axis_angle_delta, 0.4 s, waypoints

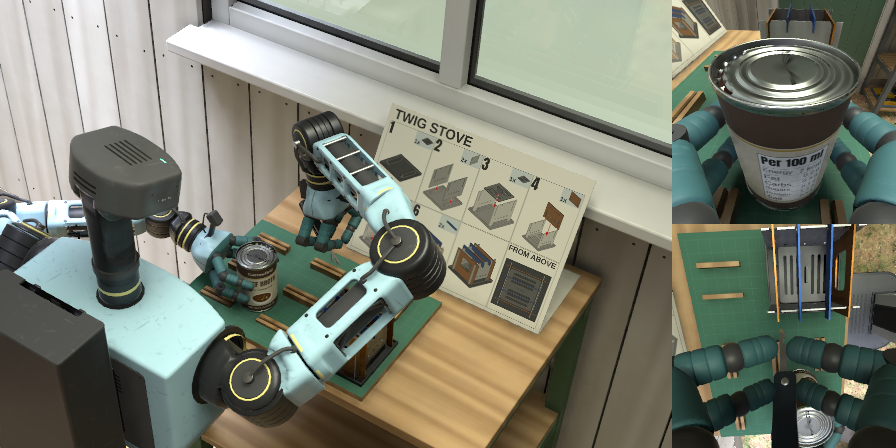R 445 -109 192, -4 -18 -98, -100 4 3, 4, tips 19 -11 106, 19 9 105, -19 15 108, -19 -13 108. L 414 38 66, 7 -96 -25, -100 -7 0, 64, tips 19 40 131, 19 -40 131, -19 -42 132, -19 42 131. Base. Camera -690 -845 1415, 64 41 -65, 56 -83 2

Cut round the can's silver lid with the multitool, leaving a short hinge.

right position: 2.8 -12.8 -0.3; rotation: -0.38 -0.01 -0.93 11.2; gripper: 0.4; thumb: 0.0 0.0 0.0; index: 0.0 0.0 -0.1; middle: 0.0 -0.6 -0.4; ring: 0.0 0.6 -0.4
left position: 0.0 0.0 -0.2; rotation: 0.58 0.80 0.14 0.2; gripper: 4.8; thumb: 0.0 -1.1 0.0; index: 0.1 1.6 -0.1; middle: 0.1 1.5 -0.1; ring: 0.1 -1.6 -0.1
base: 0.0 0.0 0.0
